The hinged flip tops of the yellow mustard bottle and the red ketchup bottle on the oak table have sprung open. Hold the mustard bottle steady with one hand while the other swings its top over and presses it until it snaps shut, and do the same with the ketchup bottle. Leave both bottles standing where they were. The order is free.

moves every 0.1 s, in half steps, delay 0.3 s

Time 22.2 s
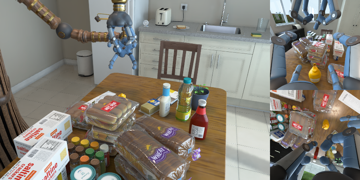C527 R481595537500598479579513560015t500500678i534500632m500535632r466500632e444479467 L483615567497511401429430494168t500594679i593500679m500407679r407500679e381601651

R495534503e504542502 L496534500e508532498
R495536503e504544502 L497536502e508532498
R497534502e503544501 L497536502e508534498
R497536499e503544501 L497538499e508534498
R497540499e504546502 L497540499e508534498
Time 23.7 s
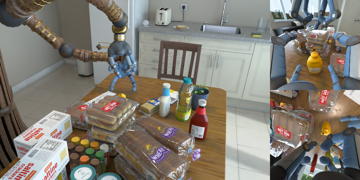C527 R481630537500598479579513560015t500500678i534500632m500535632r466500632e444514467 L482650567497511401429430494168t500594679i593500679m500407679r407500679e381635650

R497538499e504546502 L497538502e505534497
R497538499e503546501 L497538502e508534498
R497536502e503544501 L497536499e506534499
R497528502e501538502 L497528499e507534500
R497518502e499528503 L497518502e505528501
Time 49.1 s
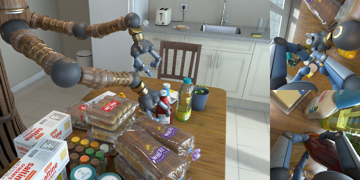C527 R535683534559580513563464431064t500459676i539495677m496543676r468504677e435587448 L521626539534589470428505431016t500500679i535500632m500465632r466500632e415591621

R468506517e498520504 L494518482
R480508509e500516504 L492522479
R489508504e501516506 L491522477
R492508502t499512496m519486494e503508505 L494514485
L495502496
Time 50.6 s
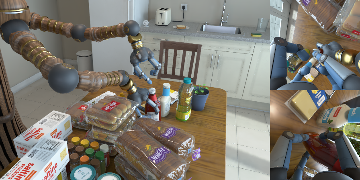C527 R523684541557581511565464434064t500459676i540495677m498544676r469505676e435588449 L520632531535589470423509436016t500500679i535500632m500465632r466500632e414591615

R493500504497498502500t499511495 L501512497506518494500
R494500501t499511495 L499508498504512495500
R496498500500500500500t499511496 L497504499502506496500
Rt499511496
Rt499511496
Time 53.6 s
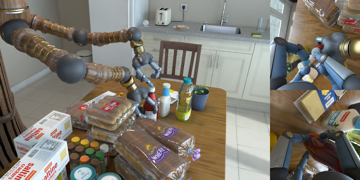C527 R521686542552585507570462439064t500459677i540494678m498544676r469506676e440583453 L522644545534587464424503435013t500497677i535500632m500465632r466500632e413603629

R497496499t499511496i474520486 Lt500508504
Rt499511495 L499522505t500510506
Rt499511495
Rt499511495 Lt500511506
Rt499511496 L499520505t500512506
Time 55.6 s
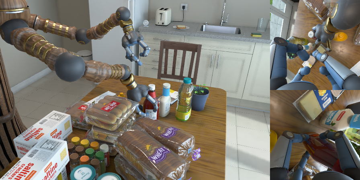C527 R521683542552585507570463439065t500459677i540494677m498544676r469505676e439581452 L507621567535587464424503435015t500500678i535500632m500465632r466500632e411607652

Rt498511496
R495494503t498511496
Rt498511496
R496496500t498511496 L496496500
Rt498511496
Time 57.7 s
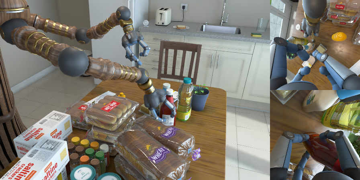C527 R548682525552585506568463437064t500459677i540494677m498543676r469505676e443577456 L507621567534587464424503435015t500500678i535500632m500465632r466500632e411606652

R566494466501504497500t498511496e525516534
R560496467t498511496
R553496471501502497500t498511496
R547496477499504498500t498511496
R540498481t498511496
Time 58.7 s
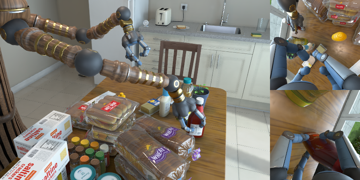C527 R580685509551586504565465433064t500459677i540494677m498543676r469505676e453585470 L507621567534587464424503435015t500500678i535500632m500465632r466500632e411606652

Rt498510496
Rt498510496
Rt498510496
R496492500t498510496
Rt498510496
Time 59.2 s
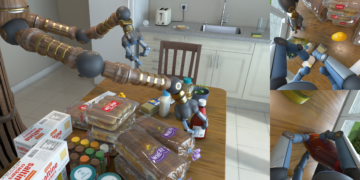C527 R582686508551586504565464433064t500459677i540494677m498544676r469506676e454586471 L507621567534587464424503435015t500500678i535500632m500465632r466500632e411606652

Rt498510496
Rt498510496
R494492501t498510496
Rt498510496
Rt498510496
Rt498510496
R498496501500500500500t499507497i479509491m511489496r517491491
Rt500502499i494504498m504497499r505496498
Rt500499500i501500500m500501500r499500500
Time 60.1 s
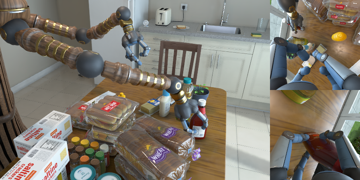C527 R581686508551586504565464433064t500459677i540494677m498544676r469506676e453586471 L507621567534587464424503435015t500500678i535500632m500465632r466500632e411606652

Rt500499500i501501500m500501500r499499500
Rt500498500i502502500m501501500r499498500
Rt500498500i502502500m502502500r498498500
Rt500493500i508503500m503507500r491496500
Rt500485501i515505500m504516501r475495501
Rt500481501i521506500m504524501r470494501
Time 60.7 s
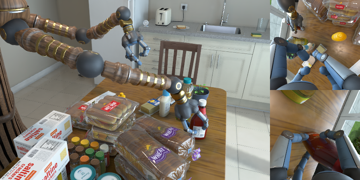C527 R582686508551586504565464433071t500456677i544493678m497547677r466507677e454586471 L507621567534587464424503435015t500500678i535500632m500465632r466500632e411606652

Rt500480502i520504501m501523502r473496502
Rt500482501i518502501m500518501r480498501
Rt500490501i511501501m499508501
Rm500502500
Rm500498500
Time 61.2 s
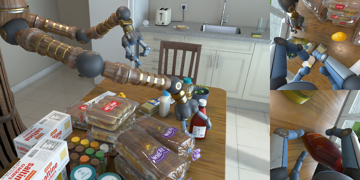C527 R582686508551586504565464433123t500431679i568499679m500574679r432501679e454586471 L507621567534587464424503435015t500500678i535500632m500465632r466500632e411606652

R494494501m500497500
R487486501
R479474501
R471460498
R466448497
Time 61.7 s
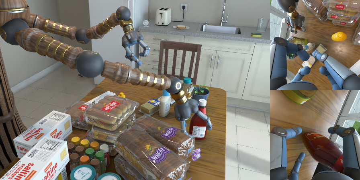C527 R581685508551586504565464433128t500427679i574500679m500574679r427501679e453585470 L507621567534587464424503435015t500500678i535500632m500465632r466500632e411606652

R460438496e481458467
R457428495e481450467
R459420489e475448466
R462416487e474450469 Le501494495
R468414484e475452473
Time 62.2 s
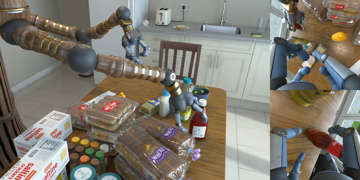C527 R572671507552585504565464433128t500427679i574500679m500574679r427501679e447573460 L507621567534587464424503435015t500500678i535500632m500465632r466500632e411606652

R473416481e479452480
R481416479e481460483
R486418476e479464484
R489430478e485472490
R493440481e491476496
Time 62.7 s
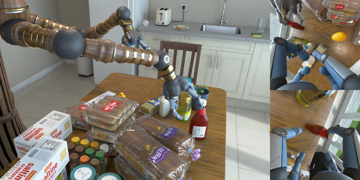C527 R564648502552585504565464433128t500427679i574500679m500574679r427501679e439558451 L507620567534587464424503435015t500500678i535500632m500465632r466500632e411606652

R495452487e495484499
R497464490e498490501
R497482495
hold
hold
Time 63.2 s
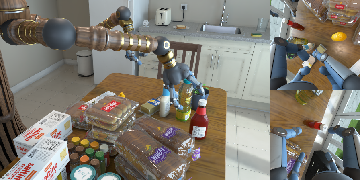C527 R562633497551586504565464433128t500427679i574500679m500574679r427501679e434550448 L507621567534587464424503435015t500500678i535500632m500465632r466500632e411606652

hold
R497496502
hold
hold
hold
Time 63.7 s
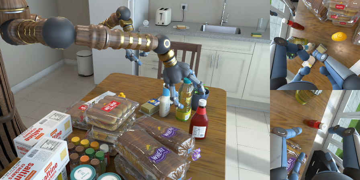C527 R562633497551586504565464433128t500427679i574500679m500574679r427501679e434550448 L507621567534587464424503435015t500500678i535500632m500465632r466500632e411606652

hold
hold
hold
hold
hold
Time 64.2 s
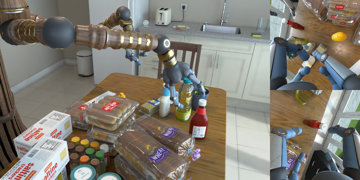C527 R562633497551586504565464433128t500427679i574500679m500574679r427501679e434550448 L507621567534587464424503435015t500500678i535500632m500465632r466500632e411606652

done
